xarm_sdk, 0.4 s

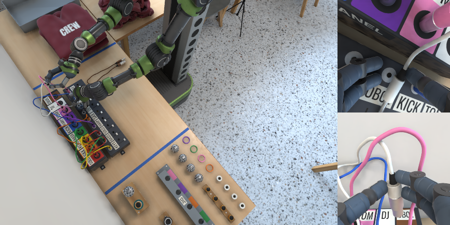R 750 -12 997, 98 1 -20, 2 -100 5, 10, tips 0 -15 144, 12 9 146, -12 15 146. L 706 72 828, 42 -13 -90, 35 -89 29, 28, tips 0 23 145, 12 -22 147, -12 -22 147. Base. Camera 697 696 2020, -29 -22 -93, -77 63 9
right.set_servo_cartesian([749.6, -11.8, 997.3, 165.7, -78.3, 15.0])
right.set_gripper_position(66)
right.move_thumb(0.0, -14.8, 143.6)
right.move_index(11.5, 9.2, 146.2)
right.move_middle(-11.5, 15.1, 145.7)
left.set_servo_cartesian([706.3, 72.5, 828.4, 161.8, -19.3, 27.6])
left.set_gripper_position(191)
left.move_thumb(0.0, 23.5, 145.4)
left.move_index(11.5, -21.9, 146.5)
left.move_middle(-11.5, -22.0, 146.6)
base.move(0.0, 0.0, 0.0)

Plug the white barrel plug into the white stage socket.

right.set_servo_cartesian([749.5, -11.5, 997.5, 166.8, -78.3, 13.9])
right.set_gripper_position(0)
right.move_thumb(0.0, 2.2, 136.0)
right.move_index(11.5, -6.1, 139.2)
right.move_middle(-11.5, 0.8, 140.1)
left.set_servo_cartesian([707.6, 70.6, 828.5, 162.0, -19.0, 23.1])
left.set_gripper_position(188)
left.move_thumb(0.0, 23.2, 145.2)
left.move_index(11.5, -22.0, 146.5)
left.move_middle(-11.5, -21.7, 146.5)
